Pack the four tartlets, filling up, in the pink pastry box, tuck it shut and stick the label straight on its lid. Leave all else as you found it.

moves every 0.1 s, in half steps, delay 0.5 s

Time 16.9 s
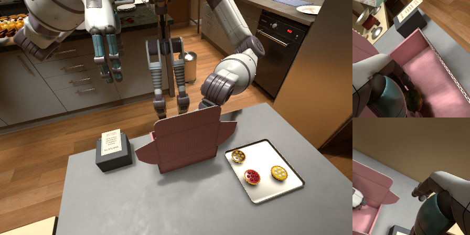C546 R455557361500600500513500401119t521486652i530630654m506630655e358561420 L510642346517598489591489540050t522477653i530407654m506406654e585599453

L500500500t500501500i500499500
Lt500503500i500498500m500498500
hold
hold
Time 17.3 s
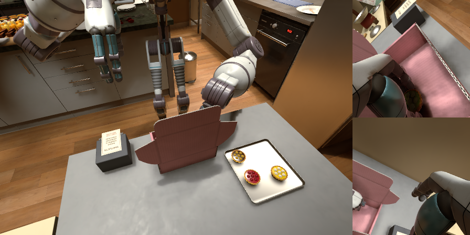C546 R455557361500600500513500401119t521486652i530630654m506630655e358561420 L511645346517598489591489540051t522478653i530406655m506406654e584600454

Li500499500
hold
hold
L498476504
L496450507t500502500i500498500m500499500
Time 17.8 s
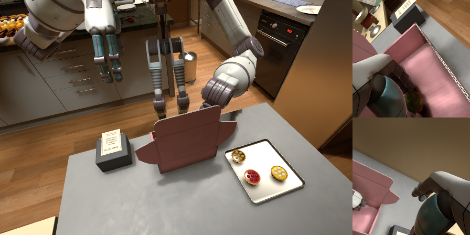C546 R455557361500600500513500401119t521486652i530630654m506630655e358561420 L511645346517598489591489540056t521480653i530404654m506403655e584600454

L503424515500498500500t500505500i500495500m500495500
L515414526502496501500t500507500i500493500m500493500
L540416535501496503500t500506500i500494500m500494500
L565434544503494504500e566476533
L585462548503492504500e575480551
L597482547503492504500
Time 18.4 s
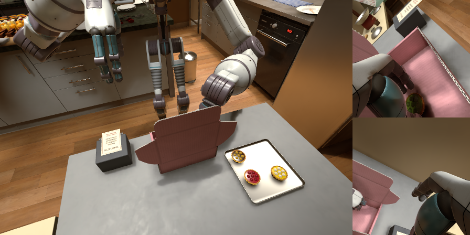C546 R455557361500600500513500401119t521486652i530630654m506630655e358561420 L510640346517598488591489540057t521481653i530403654m506403655e585599453

L602494546503490506500
L603500544503488506500
L605502536503484506500
L608502526505482507500
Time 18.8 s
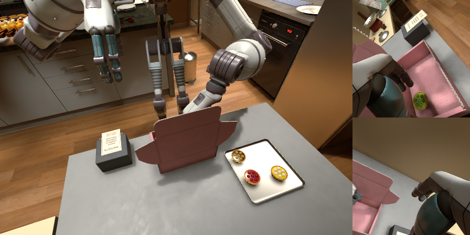C546 R455557361500600500513500401119t521486652i530630654m506630655e358561420 L518623353516598489590490543071t521487653i530396654m506396655e595594457

L609502504506476510500
L604504479505474512500
L590508446504476509500
L574512422503480506500
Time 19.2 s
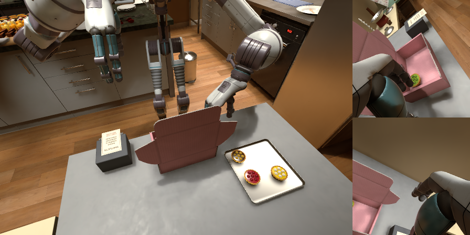C546 R455557361500600500513500401119t521486652i530630654m506630655e358561420 L539621363513599491587493549071t521488653i530396654m506396655e610591472

L557512406503486504500
L549512399501490503500
L542514396501492503500
L541516397500492500500
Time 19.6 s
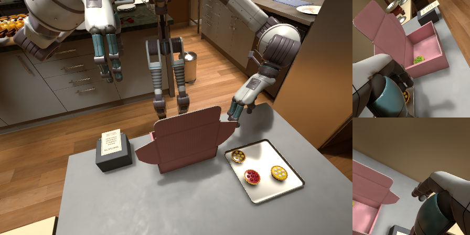C546 R455556361500600500513500401119t521486652i530630654m506630655e358561420 L561621365506600496578498562071t521488653i530396654m506396655e619588483

L538520400500492500500
L534524407498492499500
L524528429498494499500
L516530454
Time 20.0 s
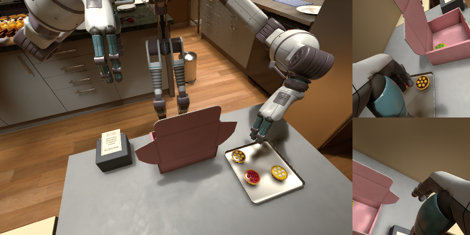C546 R455557361500600500513500401119t521486652i530630654m506630655e358561420 L575623347501600499571500571072t521488653i530396654m506396655e613587472

L508520477
hold
hold
hold
